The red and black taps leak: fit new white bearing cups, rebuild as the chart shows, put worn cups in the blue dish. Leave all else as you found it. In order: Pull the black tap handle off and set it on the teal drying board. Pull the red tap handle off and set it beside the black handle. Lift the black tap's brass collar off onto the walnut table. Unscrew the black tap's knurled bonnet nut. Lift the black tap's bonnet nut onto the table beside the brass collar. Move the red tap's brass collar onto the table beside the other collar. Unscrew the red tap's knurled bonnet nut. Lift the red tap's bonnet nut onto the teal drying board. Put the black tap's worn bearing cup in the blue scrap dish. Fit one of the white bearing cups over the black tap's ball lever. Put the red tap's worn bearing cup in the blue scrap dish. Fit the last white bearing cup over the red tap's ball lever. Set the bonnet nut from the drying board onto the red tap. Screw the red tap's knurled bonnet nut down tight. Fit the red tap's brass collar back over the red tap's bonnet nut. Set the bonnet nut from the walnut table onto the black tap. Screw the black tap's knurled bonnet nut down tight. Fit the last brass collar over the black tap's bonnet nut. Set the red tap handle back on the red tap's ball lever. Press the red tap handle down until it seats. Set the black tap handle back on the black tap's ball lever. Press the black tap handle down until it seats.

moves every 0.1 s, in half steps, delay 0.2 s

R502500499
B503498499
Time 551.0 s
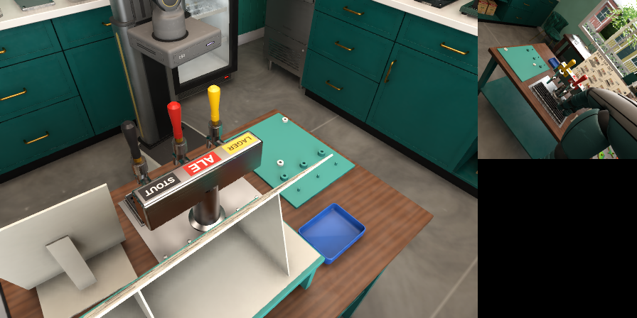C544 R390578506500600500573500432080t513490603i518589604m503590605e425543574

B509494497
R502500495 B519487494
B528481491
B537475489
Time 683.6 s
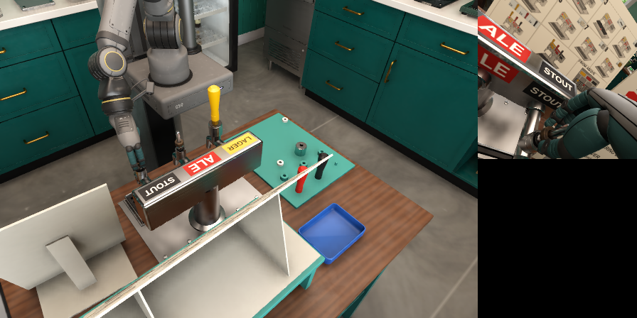C544 R444634384500600500532500405015t513523605i521551606m505551606e444547474

Ri499495499
Rt500509498
R502498499
R502486499
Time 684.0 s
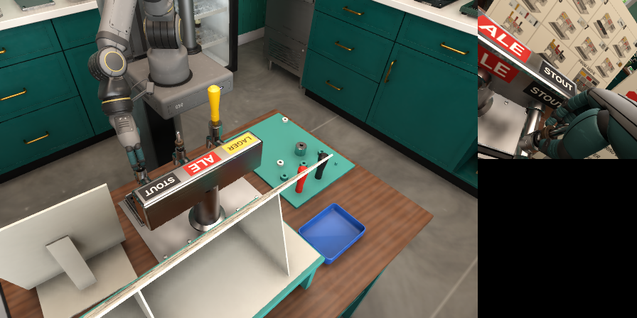C544 R444634384500600500532500405014t513525604i520551605m505551606e444547474

R500470500
R499452498
R500442500
R504434498
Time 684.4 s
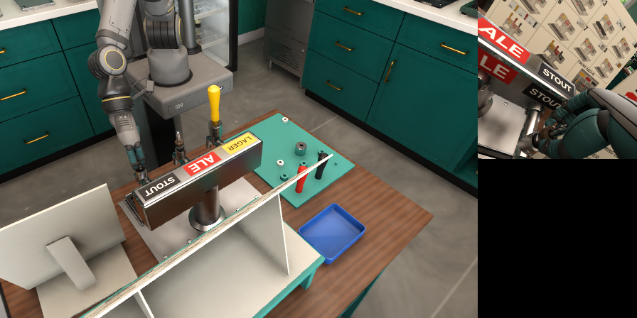C544 R444631384500600500531500405014t513524605i521551606m505551606e444547476

R510430503500498500500
R536430503
R564436509497496499500
R600450511495494498500
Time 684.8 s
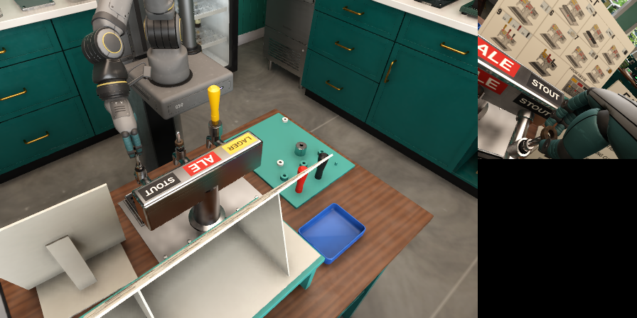C544 R445621384500600500532500405014t513524605i521551606m505551606e445545480

R622464513494492496500
R637482514491490495500
R643496511491490495500
R644510509491490493500
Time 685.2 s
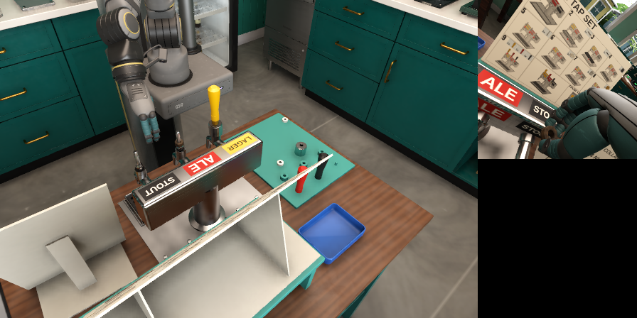C544 R463613386501600497536496407014t513524605i521551606m505551606e447544485

R645518506491488493500
R644526504489488494500
R643534501489488494500
R640540499489488494500
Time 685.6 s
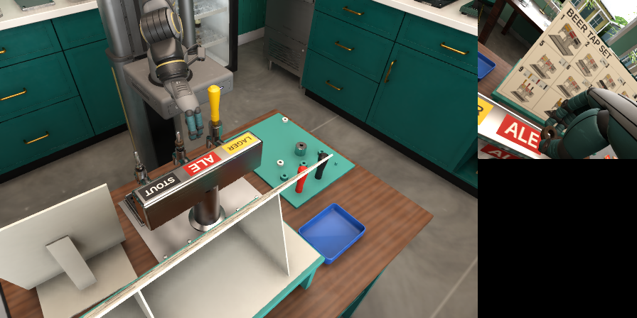C544 R483615386504600492540491409014t513524605i521551606m505551606e451544484

R639546498491488493500
R636550495491488493500
R634554491489488494500
R632560490489488494500
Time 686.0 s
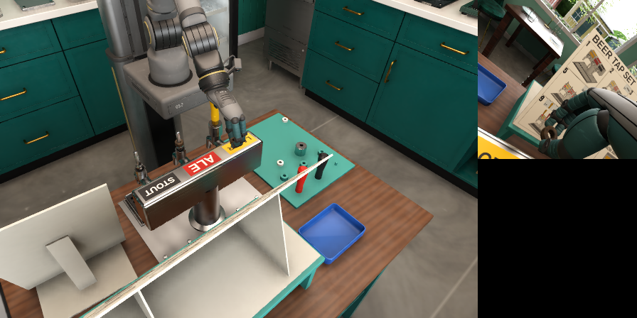C544 R505621386508599487545485412014t513524605i521551606m505551606e458547477

R628564487489488494500
R626570486489488494500
R624574482489490494500
R621578479489490494500
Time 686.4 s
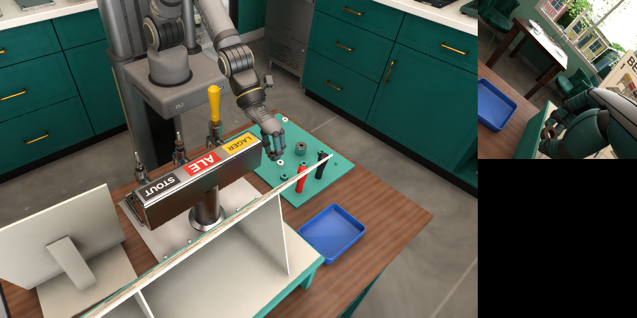C544 R526630384512598483550479416014t513524605i521551606m505551606e470554470

R616582477489490494500
R611586475489488494500
R607590472489488494500
R601592472491490493500
